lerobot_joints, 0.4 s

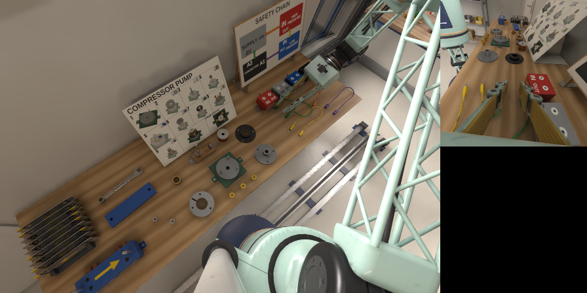R joints -2 68 87 30 73 15, 667 185 55, -65 45 -61, 57 82 0, 34. Torso joints 294. Base. Camera 34 234 840, 37 17 -92, 41 -91 0
{"j1.pos": -2.3, "j2.pos": 67.5, "j3.pos": 87.3, "j4.pos": 29.6, "j5.pos": 73.3, "j6.pos": 15.4, "grip.pos": 19, "t1.pos": 294.1, "forward.pos": 0.0, "left.pos": 0.0, "turn_left.pos": 0.0}

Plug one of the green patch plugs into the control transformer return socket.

{"j1.pos": 0.3, "j2.pos": 68.0, "j3.pos": 87.6, "j4.pos": 34.8, "j5.pos": 74.2, "j6.pos": 14.3, "grip.pos": 14, "t1.pos": 294.1, "forward.pos": 0.0, "left.pos": 0.0, "turn_left.pos": 0.0}
